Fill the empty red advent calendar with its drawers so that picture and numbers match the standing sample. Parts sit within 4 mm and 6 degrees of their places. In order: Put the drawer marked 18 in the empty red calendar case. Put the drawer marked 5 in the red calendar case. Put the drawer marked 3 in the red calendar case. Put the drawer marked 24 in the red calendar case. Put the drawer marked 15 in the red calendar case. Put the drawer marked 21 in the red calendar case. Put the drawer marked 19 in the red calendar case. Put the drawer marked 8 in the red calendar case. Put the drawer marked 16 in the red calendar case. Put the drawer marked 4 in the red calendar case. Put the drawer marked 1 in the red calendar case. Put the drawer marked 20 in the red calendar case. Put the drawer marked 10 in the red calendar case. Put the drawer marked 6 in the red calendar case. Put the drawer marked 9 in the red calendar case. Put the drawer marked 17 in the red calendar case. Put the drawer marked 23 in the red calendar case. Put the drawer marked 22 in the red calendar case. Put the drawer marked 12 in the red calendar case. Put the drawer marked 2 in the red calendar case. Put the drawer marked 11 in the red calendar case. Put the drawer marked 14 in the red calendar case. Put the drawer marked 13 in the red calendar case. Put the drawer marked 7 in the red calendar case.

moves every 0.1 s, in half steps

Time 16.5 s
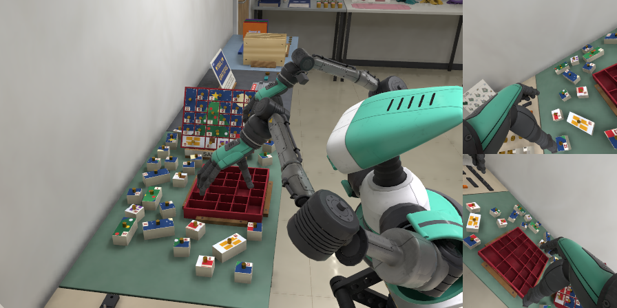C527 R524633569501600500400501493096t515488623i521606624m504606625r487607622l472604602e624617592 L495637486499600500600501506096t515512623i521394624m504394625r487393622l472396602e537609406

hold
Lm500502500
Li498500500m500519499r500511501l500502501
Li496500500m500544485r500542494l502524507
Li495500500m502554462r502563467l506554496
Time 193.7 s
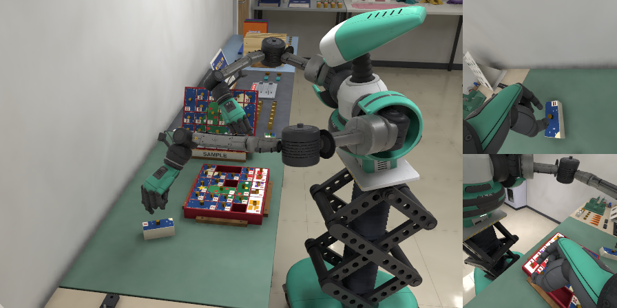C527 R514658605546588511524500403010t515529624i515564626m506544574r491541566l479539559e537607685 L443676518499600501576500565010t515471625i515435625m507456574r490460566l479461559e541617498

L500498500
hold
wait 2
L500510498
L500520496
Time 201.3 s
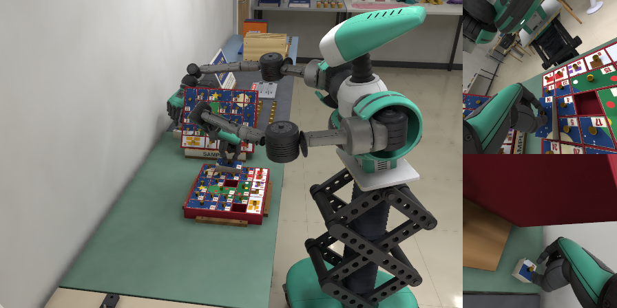C527 R442682684485599508454500411010t515529624i515564626m506544574r491541566l479539559e538623687 L495679596494599514404499470001t515464625i516441626m507456568r490459560l478459554e533629529

R500508498 L500508504494500498500
R500508500 L500510504492500498500
R500508500 L498510504494500498500
R500508500 L498510504494500496500
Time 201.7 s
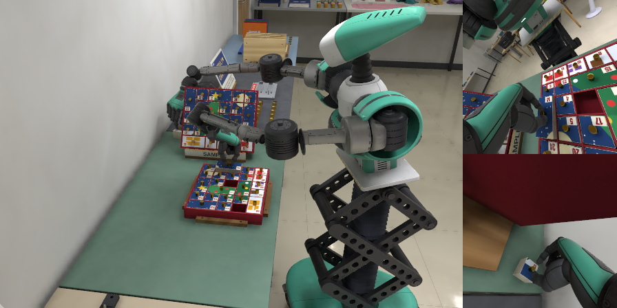C527 R441684684485599508454500411010t515529624i515564626m506544574r491541566l479539559e537624687 L495681597497600509404500470001t515464625i516442626m507456568r490459560l478459554e533629534

R502508500 L500508504494500496500
R502508500 L500510504494500498500
R500506500 L498510504494500498500
R500506500 L498510504494500498500
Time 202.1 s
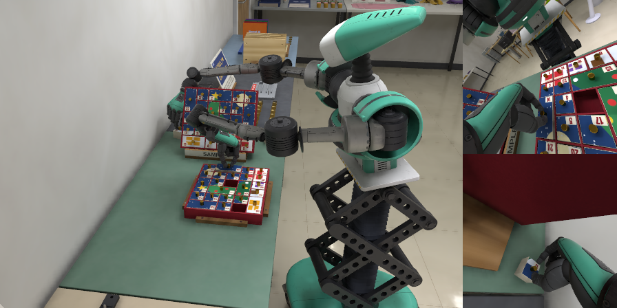C527 R441686683485599508454500411010t515529624i515564626m506544574r491541566l479539559e537625686 L494684597499600505404501470001t515464625i516442626m507456568r490459560l478459554e533630540

R500508500 L498510504494500498500
R502510500 L500510504494502498500
L500506502
L500502500498500500500
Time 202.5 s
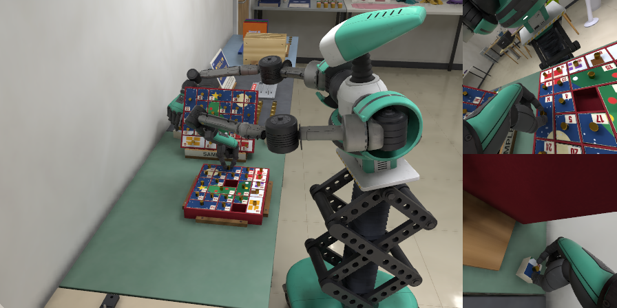C527 R442687684485599508454500411010t515529624i515564626m506544574r491541566l479539559e537626686 L494685598501600502404501471001t515464625i516442626m507456568r490459560l478459554e534630545

R500500500
hold
Ri500497499 Li501505498m500500499
Rt500504500i501493499 Lt500497499i500502499
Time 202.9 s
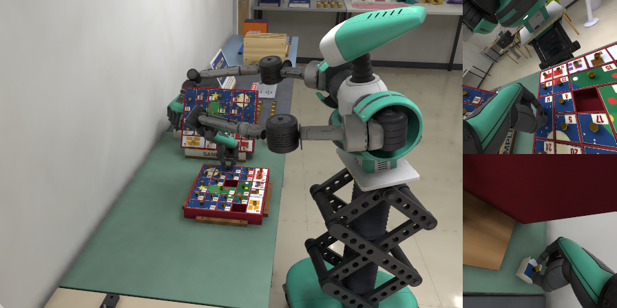C527 R442687684485599508454500411010t515529624i515564626m506544574r491541566l479539559e537626686 L494685598501600501404501471001t515464625i516441626m507456568r490459560l478459554e534630545

Ri500498500 Lt500501500i500499500m500500501
Rt500502500 Lm500500501
Rt501504499i501496499m500500499r500500499 Lt500502500i500499500
Ri501494498m500500497r499500497l500500498 L500500500t500503500i500498500
Ri501495498 Lt500505500i499496500
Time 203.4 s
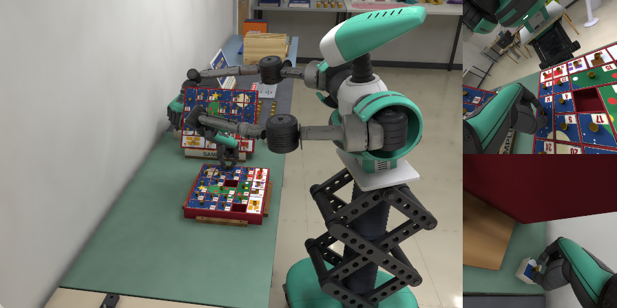C527 R442687684485599508454500411005t515532624i516560625m506544573r490541565l479539559e537626686 L494685598501600501404501471003t515466625i516440626m507456569r490459560l478459554e534630545

Rt500504499i500496499m500500497r500500497l500500497 Lt500507500i499495500m500500502r500500502l500500502
Rm500500497r500500497 Li499497500r500500503
Rm500500497r500501498l501501498 Lt500505500i500499500m499500502r500499503
Rr500501498 Lm499500502r500500502l500500502
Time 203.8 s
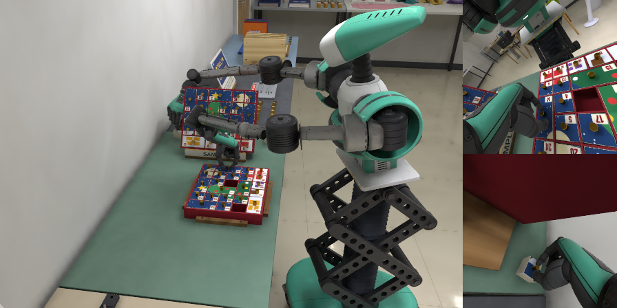C527 R442687684485599508454500411003t515533624i516557625m506544569r490541561l479539556e537626686 L494685598501600501404501471012t515472625i515435626m507456571r490459563l478459556e534630545

R500490500l500501499 L500488500t500501500m500500502r500500502
R500478500i500498499m500500499 L500472500m500500502
R500460504e502476502 L501454488500494500500t500498500m500500502r500500502l500500501
R500446508500502500500 L501442472500486500500t500497500r500501501
